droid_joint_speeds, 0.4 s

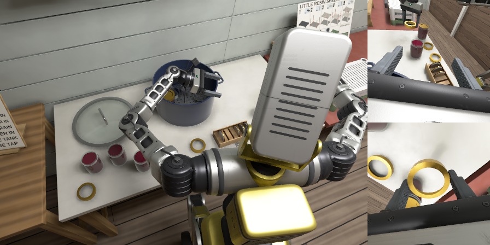R joints 72 52 -66 62 -104 93 -63, 532 -423 117, 1 0 -100, 94 -33 1, 73. L joints 66 32 -64 76 -42 65 -75, 494 5 247, -17 -95 -25, -98 18 0, 96. Torso joints 355. Base. Camera -178 240 931, 58 -7 -81, -10 -99 2

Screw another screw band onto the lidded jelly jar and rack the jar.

[0.01, 0.37, -0.01, 0.45, 0.15, 0.08, -1.63, 0.41, 0.00, 0.00, 0.00, 0.00, 0.00, 0.00, 0.00, 0.13, 0.000, 0.000, 0.000, 0.000]
